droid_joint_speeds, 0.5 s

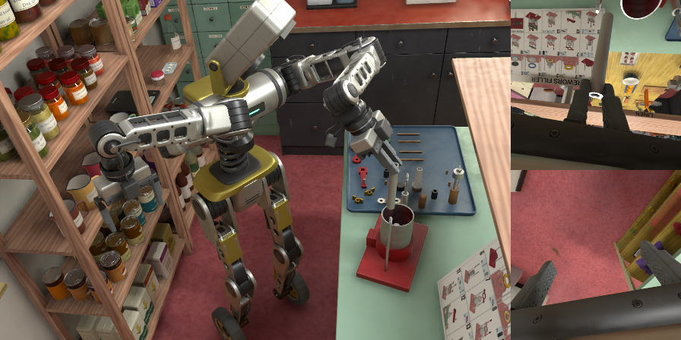R joints 122 -16 74 102 53 105 84, 282 -437 1271, 0 0 -100, 0 100 0, 110. L joints 120 12 -96 73 -100 97 -96, 569 86 1270, 54 29 -79, -47 89 1, 17. Torso joints 481. Base. Camera 1108 -613 2031, -65 39 -65, 60 79 -11

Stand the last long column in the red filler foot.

[0.00, 0.00, 0.00, 0.00, 0.00, 0.00, 0.00, 0.00, -0.02, -0.10, 0.00, -0.16, -0.02, -0.03, -0.07, 0.92, 0.000, 0.000, 0.000, 0.000]
